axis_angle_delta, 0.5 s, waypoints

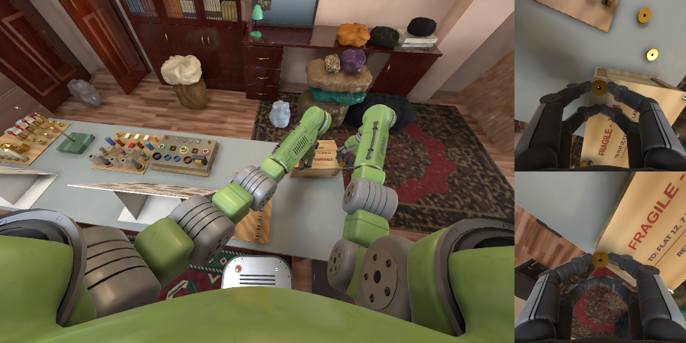R 557 -397 111, 0 0 -100, 85 53 0, 18, tips 19 -16 146, 18 17 147, -18 5 143, -18 -7 142. L 542 -185 112, 0 0 -100, 98 21 0, 18, tips 19 15 147, 18 -19 147, -18 -6 143, -18 6 143. Base. Camera 104 -2 758, 52 1 -85, 2 -100 0

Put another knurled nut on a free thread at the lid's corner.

right position: -1.9 0.1 0.0; rotation: 0.00 0.00 -1.00 70.2; gripper: 0.3; thumb: 0.0 1.3 -0.5; index: 0.0 -1.8 -0.7; middle: 0.0 -0.6 -0.3; ring: 0.0 0.6 -0.3
left position: -1.9 0.7 0.0; rotation: 0.00 0.00 -1.00 70.2; gripper: 0.3; thumb: 0.0 -1.4 -0.6; index: 0.1 2.1 -0.8; middle: 0.0 0.8 -0.4; ring: 0.0 -0.7 -0.4
base: 0.0 0.0 0.0
